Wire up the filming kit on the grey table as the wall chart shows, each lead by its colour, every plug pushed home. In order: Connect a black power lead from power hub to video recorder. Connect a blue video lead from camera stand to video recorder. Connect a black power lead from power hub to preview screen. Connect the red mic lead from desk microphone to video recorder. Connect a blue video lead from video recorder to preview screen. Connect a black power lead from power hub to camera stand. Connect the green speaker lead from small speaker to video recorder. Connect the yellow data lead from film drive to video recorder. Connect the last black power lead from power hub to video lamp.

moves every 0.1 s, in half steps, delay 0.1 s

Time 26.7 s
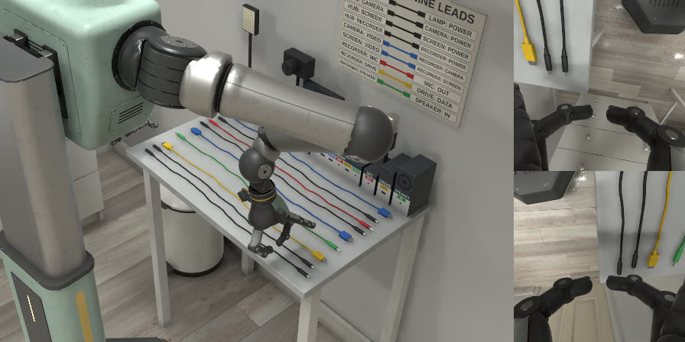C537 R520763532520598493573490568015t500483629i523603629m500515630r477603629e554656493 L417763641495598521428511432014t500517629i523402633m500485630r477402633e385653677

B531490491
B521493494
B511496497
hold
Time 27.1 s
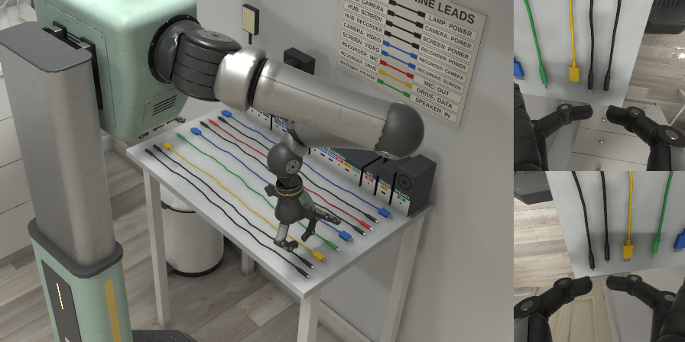C537 R531763536520598492574490566015t500483629i523603629m500515630r477603629e562656495 L431763647495598521426510433014t500517629i523402633m500485630r477402633e397653682

hold
hold
hold
hold
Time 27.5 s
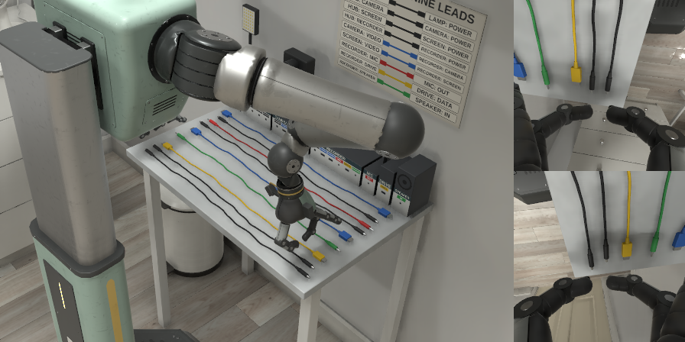C537 R530763535521598493574489566015t500483629i523603629m500515630r477603629e562656495 L430763646495598521426511433014t500517629i523402633m500485630r477402633e397653682

hold
hold
hold
L497498498
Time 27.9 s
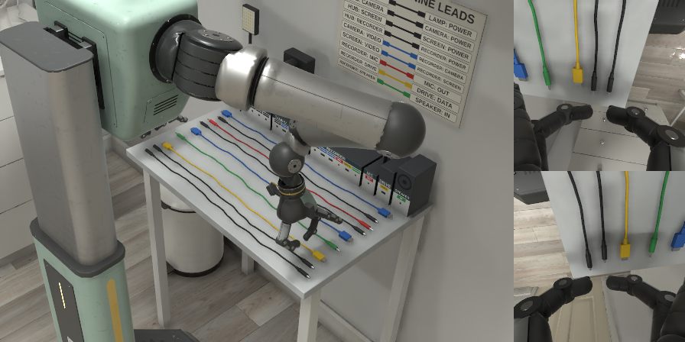C537 R531763536520598493574490566015t500483629i523603629m500515630r477603629e562656495 L431763647495598521426511433014t500517629i523402633m500485630r477402633e397653682

hold
R498514496 L499510497e498514496
R493536492 L498524492e492532493
R492554491 L495536488500502500500e495540488
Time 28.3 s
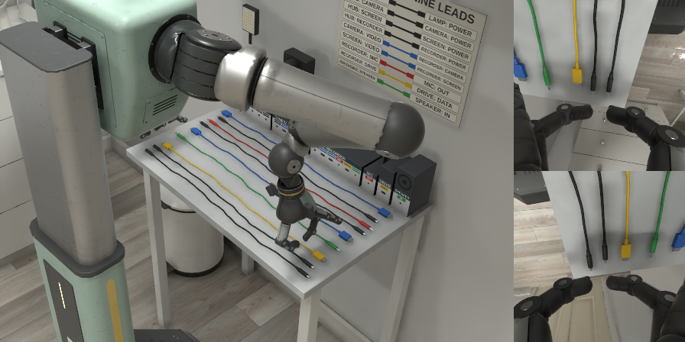C537 R531765535520598492574490566015t500483629i523603629m500515630r477603629e562658495 L431764646495598521426511433014t500517629i523402633m500485630r477402633e396657682

R492564491 L496546486e496544486
R493562492 L497552489e490546485
R496554495 L498552492500502500500e484548484
R498536499e492520493 L497546494e479546484
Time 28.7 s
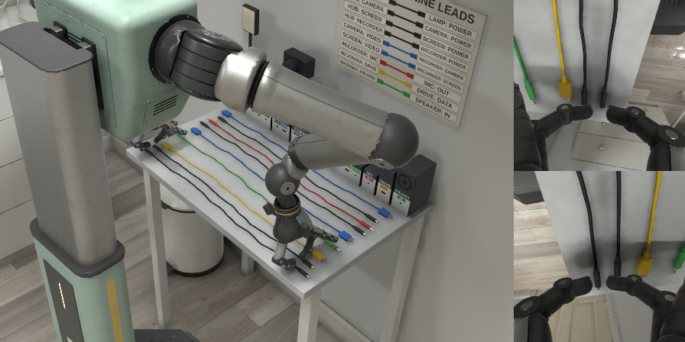C537 R529779533521598492574490566015t500483629i523603629m500515630r477603629e560665497 L431775644495598521426510434014t500517629i523402633m500485630r477402633e394667679

L498538496e483534486
Rm500501502 L498524499
hold
Rm500501502
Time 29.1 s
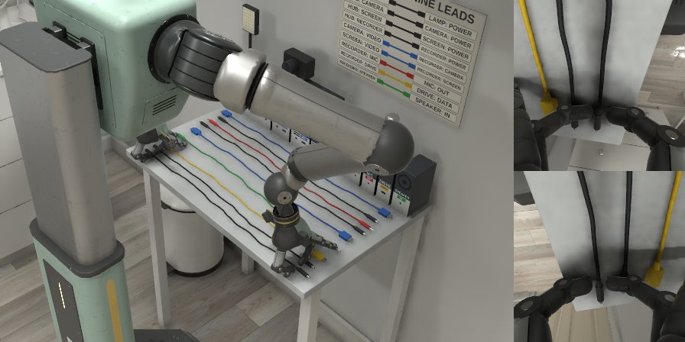C537 R529782533521598493574489566013t500483629i523603629m500514629r477603629e559666495 L430782643495598521425510435014t500516627i523402633m500485630r477402633e392671677

Rm500501502 L500502500t500501502
Rt500500501
Rm500502503 Lt500501503m500500501
Rt500503501m500498502 Lt500498502m500503501
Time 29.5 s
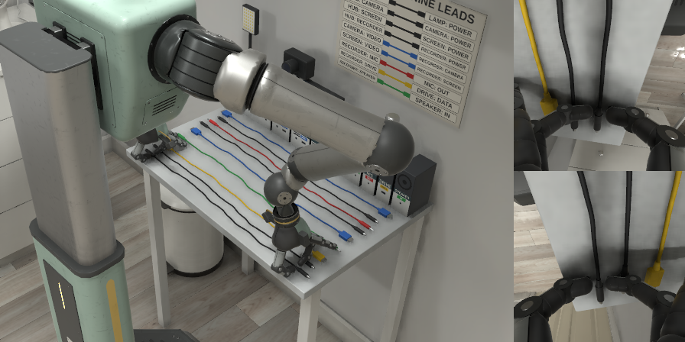C537 R529782533521598493574489566013t500483629i523603629m500514630r477603629e559666495 L430782643495598521425510435013t500516627i523402633m500485630r477402633e392671677

Rt500505500m500496501 Lt500497502m500505501
Lt500497501m500505500
Rt500504500m500496500 Lt500497501m500506499
Rt500504500m500496501 Lt500497501m500506499
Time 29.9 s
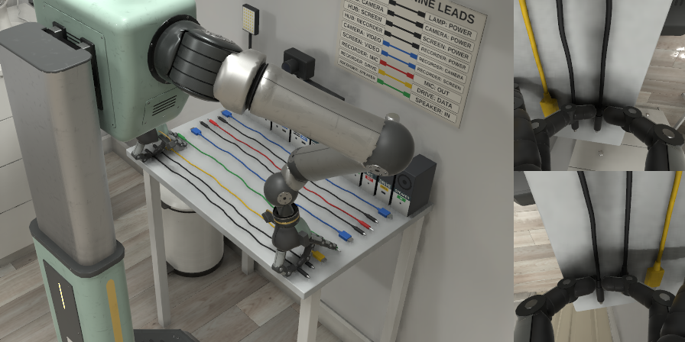C537 R529782533521598493574489566004t500488629i523603629m500509629r477603629e559666495 L430782643495598521425510435005t500513627i523402633m500490631r477402633e392671677

Lm500505500
Rt500499500m500501501 Lt500501500i500496496m500504498r500496496
Rt500502498i500498502m500495497r500498502 Lt500496497i500498498m500511493r500498498
Rt500503497i500496504r500496504 Lt500491494i500501501m500517487r500501501
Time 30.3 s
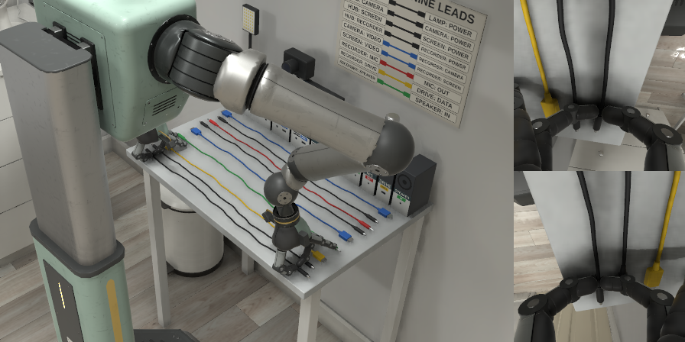C537 R529782533521598493574489566002t500489629i523603629m500508630r477603629e559666495 L431782643495598521425510435003t500512628i523403634m500492631r477403634e392671677

Rt500503498m500495498 Lt500490494i500504503m500518487r500504503
R498500496t500504498m500495498 L498498499t500489494i500505504m500517488r500505504
R498494496i500498502m500494498r500498502 L498492499i500505504r500505504
R499484497t500505497i500498502m500493497r500498502 L498482499t500491496i500506504m500516490r500505504
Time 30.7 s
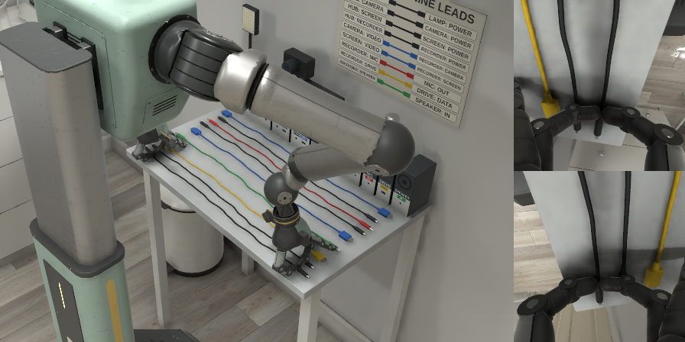C537 R529781533521598493574489566002t500489629i523599633m500508630r477599633e559666495 L431781643495598521425510435000t500511627i523407637m500493630r477407638e392671677

R500474500i500497502m500492496r500497502 L498474499t500494498i500504503m500511494
R498464499t500506496i500496503m500491495r500496503 L498466499t500496499i500503502m500509496
R498458499i500495504r500495504 L499458497t500495498i500503502m500509495
R498464499i500493505r500493505 L498464499i500501500
